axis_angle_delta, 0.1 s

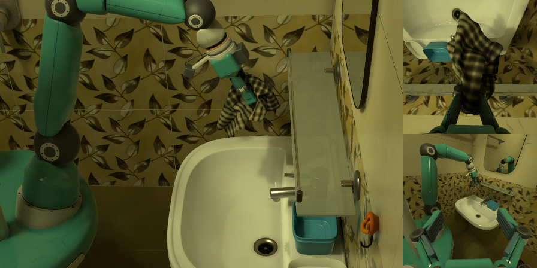R 307 -99 1288, -4 100 -7, 99 5 12, 96. L 346 554 1156, 36 29 -89, -64 77 0, 3. Camera 1249 -324 2030, -61 50 -61, 66 75 -5

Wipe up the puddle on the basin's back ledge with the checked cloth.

right position: 0.0 0.0 0.0
left position: -1.4 2.6 -4.3; rotation: 0.43 -0.35 0.83 1.8; gripper: 0.4
